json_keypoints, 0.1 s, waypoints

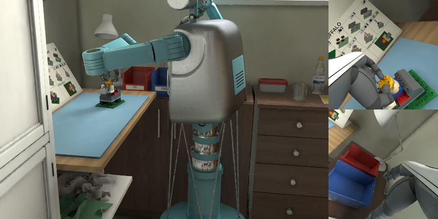R 300 -468 284, 0 0 -100, 100 0 0, 96, tips 15 -12 123, 21 106 124, 4 106 125. L 451 126 115, 0 0 -100, -100 -5 0, 7, tips 18 -31 107, 18 -63 108, 6 -44 66. Base. Camera -590 1696 557, 41 -86 -29, -90 -43 0
{"right": {"points": [300.0, -467.7, 404.0, 242.0, -467.7, 284.0, 358.0, -467.7, 284.0], "thumb": [15.0, -12.0, 123.1], "index": [21.2, 105.6, 124.3], "middle": [4.1, 106.3, 125.3]}, "left": {"points": [451.0, 125.7, 234.9, 437.9, 125.5, 114.9, 464.9, 126.8, 115.0], "thumb": [17.7, -31.2, 106.7], "index": [17.7, -62.7, 107.9], "middle": [6.2, -43.8, 66.0]}, "base": [0.0, 0.0, 0.000]}

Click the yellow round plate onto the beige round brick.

{"right": {"points": [299.7, -467.5, 404.7, 241.7, -467.5, 284.7, 357.7, -467.5, 284.7]}, "left": {"points": [449.4, 124.6, 227.8, 439.4, 125.4, 107.6, 462.5, 126.6, 108.0], "thumb": [17.8, -34.0, 105.6], "index": [17.9, -60.5, 107.0], "middle": [6.3, -44.1, 65.3]}, "base": [-0.1, 0.0, 0.000]}
